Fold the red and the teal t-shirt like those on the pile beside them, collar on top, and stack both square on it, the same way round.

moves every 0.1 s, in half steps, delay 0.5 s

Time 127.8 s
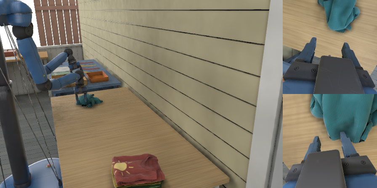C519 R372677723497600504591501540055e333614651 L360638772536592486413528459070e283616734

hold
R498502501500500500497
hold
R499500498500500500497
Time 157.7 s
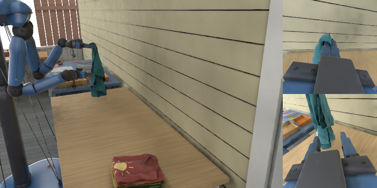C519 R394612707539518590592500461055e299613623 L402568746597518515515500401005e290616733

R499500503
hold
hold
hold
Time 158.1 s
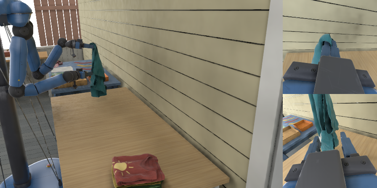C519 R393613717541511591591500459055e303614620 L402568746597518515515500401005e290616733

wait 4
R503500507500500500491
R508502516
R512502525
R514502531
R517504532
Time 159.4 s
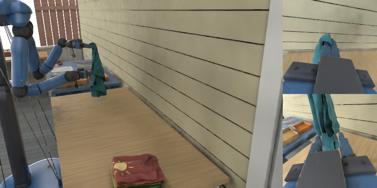C519 R395614723541510590591500458046e308615622 L402568746597518515515500401005e290616733

R507502517
R503500507
R501500502
hold
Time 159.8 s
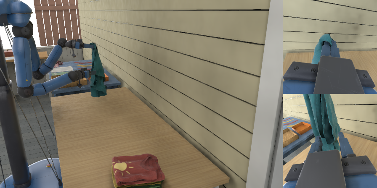C519 R399614730541510591591500459046e313616625 L402568746597518515515500401005e290616733

hold
R500498500500500500460
R500498500500500500460
R500500500500500500460
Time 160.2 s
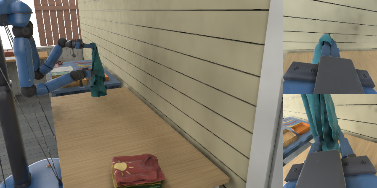C519 R400615733541510590591500458046e316616628 L402568746597518515515500401005e290616733

hold
R499500498500500500467
hold
hold
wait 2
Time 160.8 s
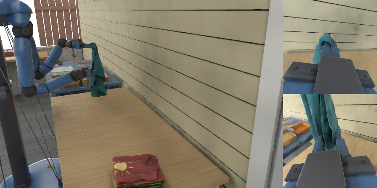C519 R400615733541510590591500459019e316616628 L402568746597518515515500401005e290616733

hold
hold
hold
hold
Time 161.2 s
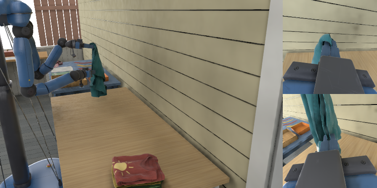C519 R400615733541510590591500459005e316616627 L402568746597518515515500401005e290616733

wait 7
R503492497496500495500 L501498502505502502500
R507482491490502491500 L501498504512502504500
R511474485487504488500 L501496504517502506500
R514470482483506483500 L502494506523502508500
R515466479480506482500 L502494506523502510500
R517466478480506482500 L504496505523502510500
R517468478482508481500 L505494507524502508500
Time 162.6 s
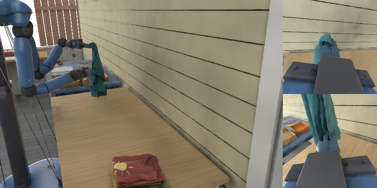C519 R401613732542512590591495458005e316616628 L402568746597519515514505401005e291616733

R517468478482508481500 L505496507524504508500
R517468478481506484500 L502496506523502510500
R517468478481506484500 L502494506523502510500
R517470478482506481500 L504496505523502510500
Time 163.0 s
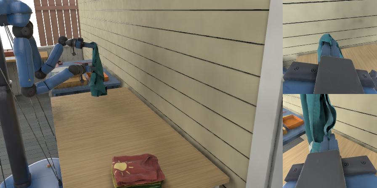C519 R405606727548519586587477456005e317616628 L403567748596523517511523403005e296615733

R518470480482506481500 L504498505523502510500
R518470480480506482500 L503498503525504510500
R519468478480506482500 L503496503524504508500
R519470478480506482500 L505496502523502508500
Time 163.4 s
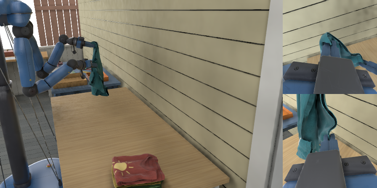C519 R408600723554523581581462456005e318616629 L403566749595526519508539408005e299615734

R519470478480506482500 L505498502523502510500
R520470475479504485500 L505500502524504512500
R520470475477504490500 L505500502522506513500
R521470477476504492500 L505500502520506514500
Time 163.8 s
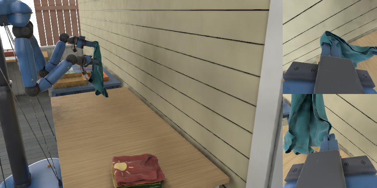C519 R412593718562527574573444460005e321617631 L404566750593529522502556417005e303614734

R523472476476502492500 L506500504521506515500
R523472476476502492500 L506498504523506515500
R523470476474502493500 L505498502523506515500
R522470474474502493500 L504500500521506515500
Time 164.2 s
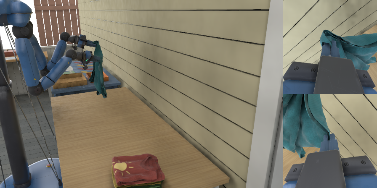C519 R417586713568530567563430468005e325616634 L406565750591533525495570429005e307613733

R524472473476502492500 L504500500520506514500
R524472473475502490500 L505498502520506514500
R524472473473502491500 L503498503521506515500
R527472475474502493500 L503498503521508515500
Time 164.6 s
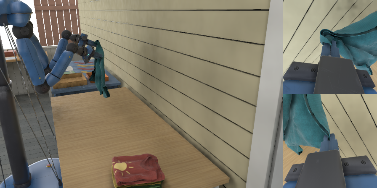C519 R423579707571539558558420483005e336615642 L407565751588539527481581444005e313610733

R527472475476504492500 L505500502521508515500
R526474473476502492500 L505500502521506515500
R524474473476502492500 L505500502520506514500
R520478479481502495500 L504498500517504511500
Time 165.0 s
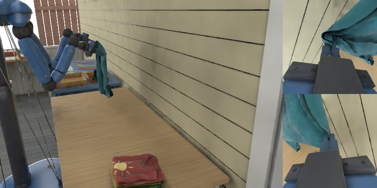C519 R428573701575545549552415499005e345612647 L408565752584545529469586458005e319608733

R514486486486502497500 L503498501512502508500
R507494491 L500498500506502504500
R501496497497500499500
R498498501
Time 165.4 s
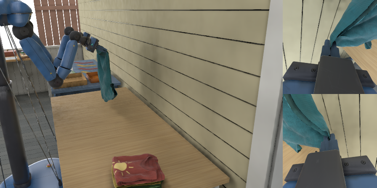C519 R434567695578549538548413515005e355608652 L410566752581549532457587475005e323606732

L498500501
hold
hold
hold
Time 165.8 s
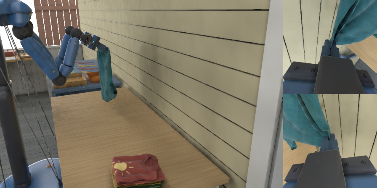C519 R436565693579551534546414520005e357606653 L410565752579550534454586480005e324605732

R498500501
hold
hold
hold
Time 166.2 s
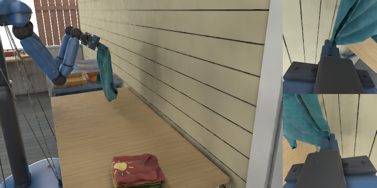C519 R436565693579551534546414520005e357606653 L410566752579550534454586480005e324606732

hold
hold
hold
hold
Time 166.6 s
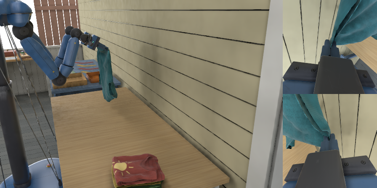C519 R436566693579551534546414520005e357606653 L410566752579550534454586480005e324606732

hold
hold
hold
hold
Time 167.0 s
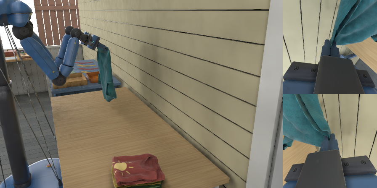C519 R436566693579551534546414520005e357606653 L410566752579550534454586480005e324606732

hold
hold
hold
hold
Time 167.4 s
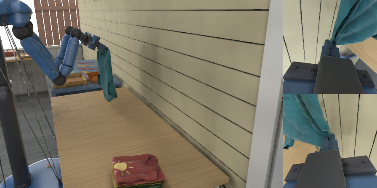C519 R436566693579551534546414520005e357606653 L410566752579550534454586480005e324606732

hold
hold
hold
hold
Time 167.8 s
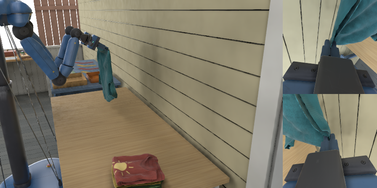C519 R436566693579551534546414520005e357606653 L410566752579550534454586480005e324606732

hold
hold
hold
hold
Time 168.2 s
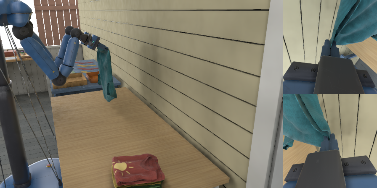C519 R436566693579551534546414520005e357606653 L410566752579550534454586480005e324606732

hold
hold
hold
R498500501 L497500503
R496502501 L494502507
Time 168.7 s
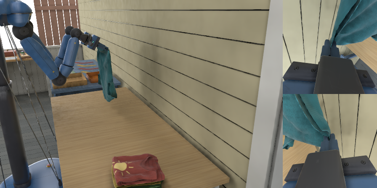C519 R436566693579551534546414520005e357606653 L410566752579550534454586480005e324606732

R494504502498500501500 L489502511499500503500
R493504503499500503500 L488504513
R491504504 L486504514499500503500
R491504504499500503500 L487506516499500503500
R493504503 L487506516499500503500
R493504503499500503500 L486504514499500503500
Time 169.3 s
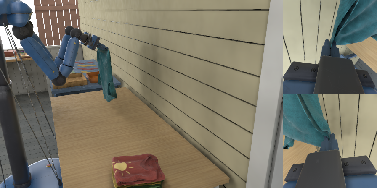C519 R435566693579551534546414520005e357607653 L409566753579550534454586480005e323606732

R492506501499500503500 L486504514499500503500
R492504501499500503500 L488504513499500503500
R493504503499500503500 L489504515499500503500
R493504503499500503500 L487504516499500503500
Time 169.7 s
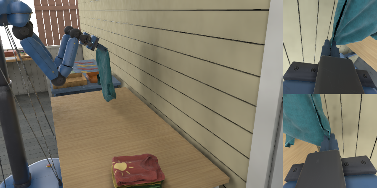C519 R434567694578552534548415521005e356607654 L406567757578553534452585479005e322607735

R494504502 L490504513
R496502501 L493504509
R498502501498500501500
R499500498
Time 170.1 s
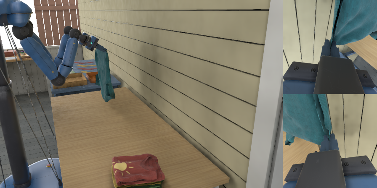C519 R432568694577554533550416522005e355607654 L403568760577555533450584478005e321607737

hold
hold
hold
L498498501
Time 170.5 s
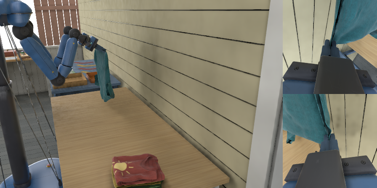C519 R431569695576555533551417522005e355607655 L402569762577555533449583478005e320607738

hold
hold
hold
hold
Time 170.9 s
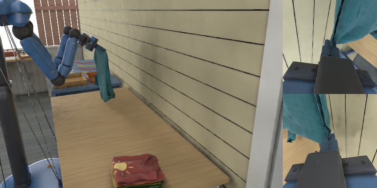C519 R431569695576556533551417523004e355607655 L402569762577555533449583478005e320607738

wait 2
B499500500
B494499500
B484498500
B473498501
L489494494500500500500 B463497501
B454495502
B447494502
B442494502
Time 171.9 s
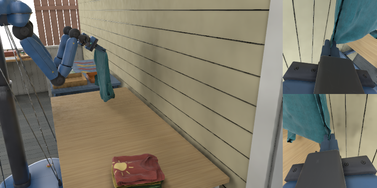C519 R431569695576556533551417523004e354607654 L401569762576556533449583478005e319607737

B439494501
B437494502
B436494502
B437494502
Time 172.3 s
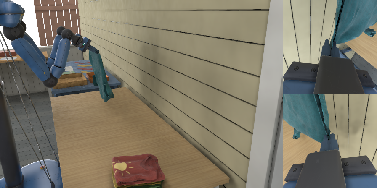C519 R414569687576556533551417523004e335607644 L384570754576556533449583477005e300607727

B440494502
B445494502
B451495502
B458496501
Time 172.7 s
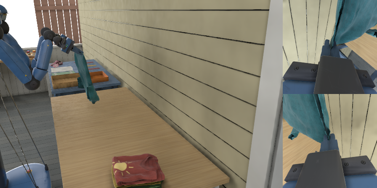C519 R389569674576556534551417523004e310607631 L359569741576556533449583477005e274607714

B467497501
B476498501
B487499500
hold
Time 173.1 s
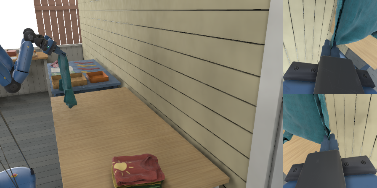C519 R364569662576555534550417523004e288607619 L334569729576556534449583477005e251607702

hold
B500500500
hold
hold
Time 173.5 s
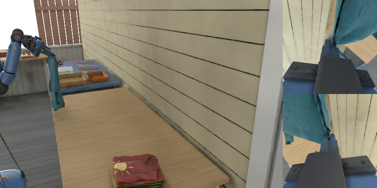C519 R352569656576555535550417523004e278607614 L322569723576556534449583477005e241607697

hold
hold
hold
hold
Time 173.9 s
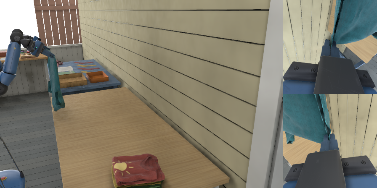C519 R354570656576556534551417524004e278607614 L323570723576556534449583477005e242607697

hold
hold
hold
hold
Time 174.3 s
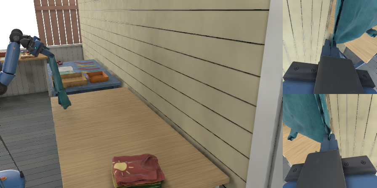C519 R352569656576555534550417523004e278607614 L322569722576556534449583477005e241607697

hold
hold
hold
hold
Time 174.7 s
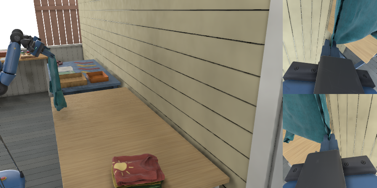C519 R353569656576556534551417524004e278607614 L323569723576556534449583477005e241607697

hold
hold
hold
hold
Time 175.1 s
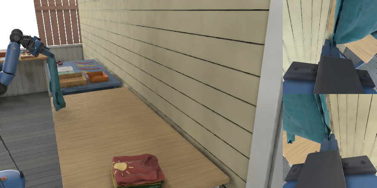C519 R353569656576556534550417524004e278607614 L322569723576556534449583477005e241607697

hold
hold
hold
hold
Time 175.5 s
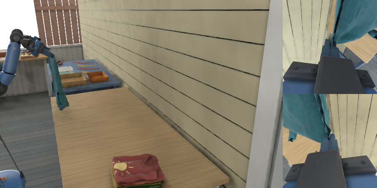C519 R353569656576556534550417524004e278607614 L322569723576556534449583477005e241607697

hold
hold
hold
hold
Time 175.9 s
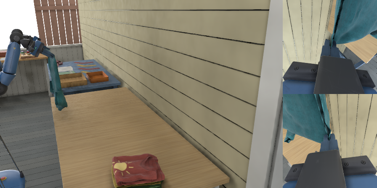C519 R353569656576556534550417524004e278607614 L322569723576556534449583477005e241607697

hold
hold
hold
hold
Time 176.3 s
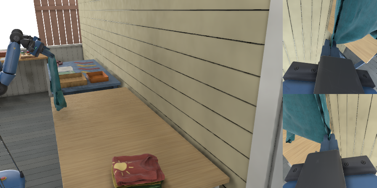C519 R353569656576556534550417524004e278607614 L322569723576556534449583477005e241607697

hold
hold
hold
hold
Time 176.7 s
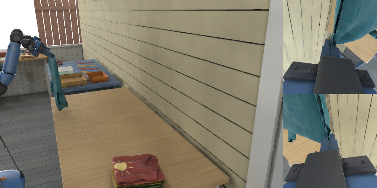C519 R353569656576556534550417524004e278607614 L322569723576556534449583477005e241607697

hold
hold
hold
hold
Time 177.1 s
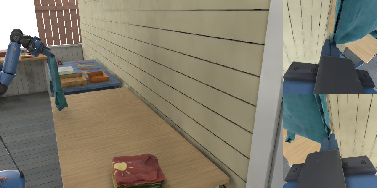C519 R353569656576556534550417524004e278607614 L322569723576556534449583477005e241607697

hold
hold
hold
R499508498 L500508500
R497520499499502503500 L500520500
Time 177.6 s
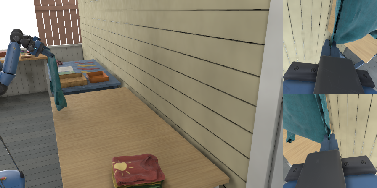C519 R353569656576556534550417524004e278607614 L322569723576556534449583477005e241607697

R497532499 L503530501499502503500
R500538500499502503500 L506536504
R510536505500502504500 L514536508500500504500
R521532509500502504500 L521532511500500504500
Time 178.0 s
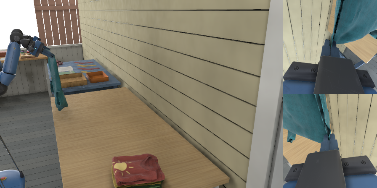C519 R353569656576556534550417524004e277607614 L322569723576556534449583477005e241608697

R528530511497500503500 L528530513497500503500
R530528512497500503500 L528528513497500503500
R528526513500500504500 L526526511498500505500
R528526513498500505500 L526526511498500505500
